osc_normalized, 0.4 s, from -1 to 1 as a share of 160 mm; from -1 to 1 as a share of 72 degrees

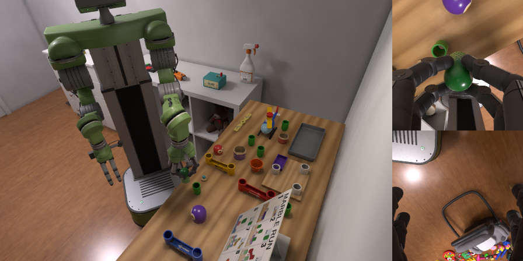R 351 -169 64, 1 2 -100, 99 14 1, 126, tips 18 -74 147, 18 74 147, -18 74 147, -18 -74 147. L 583 117 165, 0 0 -100, 6 -100 0, 7, tips 20 11 145, 18 -12 144, -18 -13 145, -18 15 145. Base. Camera 1170 9 858, -74 21 -64, 34 94 -8

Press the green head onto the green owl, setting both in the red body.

[0.000, 0.003, 0.001, 0.000, 0.000, 0.000, -1.00, 0.000, 0.000, 0.000, 0.000, 0.000, 0.000, 0.000, 0.000, 0.000, 0.000, 0.000, 0.000, -0.138, 0.559, 0.008, -0.001, -0.001, 0.041, 1.00, 0.000, 0.000, 0.000, 0.000, -0.006, 0.001, 0.000, -0.008, 0.002, 0.000, 0.006, 0.000, 0.000, 0.000, 0.000]
